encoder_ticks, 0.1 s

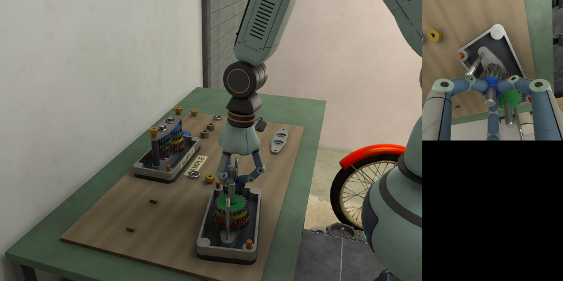R joints 0 27 129 8 14 -138, 380 6 876, 7 3 -100, -63 77 -2, 19, tips 0 -18 132, 15 8 132, -15 10 132. Torso joints 303. Base. Camera 187 712 1353, 30 -84 -45, -94 -33 -1
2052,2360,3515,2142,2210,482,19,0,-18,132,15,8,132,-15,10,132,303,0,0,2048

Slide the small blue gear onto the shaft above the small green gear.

2052,2360,3515,2142,2210,482,5,0,-1,119,-8,-2,113,7,-6,112,303,0,0,2048
